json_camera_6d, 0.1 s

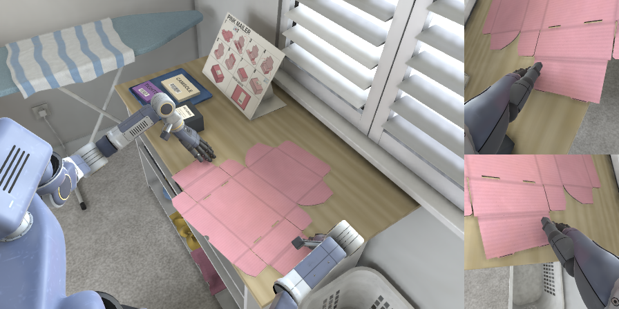R 251 323 1067, 1 87 49, 2 -49 87, 29, tips 55 104 74, 26 141 100, 5 154 101, -18 144 97, -40 123 85. L -177 7 1377, -28 66 70, -96 -21 -19, 29, tips 56 -104 74, 26 -141 100, 4 -155 100, -18 -145 97, -39 -119 90. Base. Camera 1773, -1 -69 -72
{"right": {"position": [0.251, 0.323, 1.067], "rotation": [-1.000, -0.001, 0.020, 0.018, -0.489, 0.872], "gripper": 0.029, "thumb": [0.055, 0.104, 0.074], "index": [0.026, 0.141, 0.100], "middle": [0.005, 0.154, 0.101], "ring": [-0.018, 0.144, 0.097], "little": [-0.040, 0.123, 0.085]}, "left": {"position": [-0.177, 0.007, 1.377], "rotation": [-0.020, 0.723, -0.690, -0.960, -0.208, -0.189], "gripper": 0.029, "thumb": [0.056, -0.104, 0.074], "index": [0.026, -0.141, 0.100], "middle": [0.004, -0.155, 0.100], "ring": [-0.018, -0.145, 0.097], "little": [-0.039, -0.119, 0.090]}, "base": [0.000, 0.000, 0.000]}

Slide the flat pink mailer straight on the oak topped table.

{"right": {"position": [0.238, 0.337, 1.063], "rotation": [-1.000, -0.007, 0.026, 0.026, -0.488, 0.872], "gripper": 0.028, "thumb": [0.055, 0.104, 0.075], "index": [0.027, 0.143, 0.098], "middle": [0.005, 0.153, 0.102], "ring": [-0.018, 0.144, 0.098], "little": [-0.040, 0.123, 0.084]}, "left": {"position": [-0.184, 0.017, 1.376], "rotation": [-0.021, 0.722, -0.692, -0.958, -0.213, -0.193], "gripper": 0.028, "thumb": [0.056, -0.104, 0.074], "index": [0.027, -0.143, 0.097], "middle": [0.005, -0.153, 0.102], "ring": [-0.018, -0.145, 0.097], "little": [-0.040, -0.121, 0.087]}, "base": [0.000, 0.000, 0.000]}
